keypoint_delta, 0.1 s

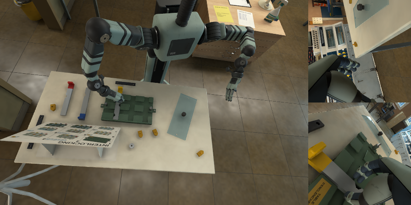R -119 874 397, 0 100 0, 99 0 -15, 28, tips 13 18 104, 20 59 105, 6 59 105, -9 36 47. L 609 795 442, 44 77 -46, 72 0 69, 81, tips 13 10 103, 18 -89 104, 3 -89 105, -11 -90 102. Base. Camera 923, 12 91 41, 99 -13 0

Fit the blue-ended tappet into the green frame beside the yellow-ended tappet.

R477493520495501519510500479t500493500i500508501m500506499r500499504 L499499502501500500501500500t500500500
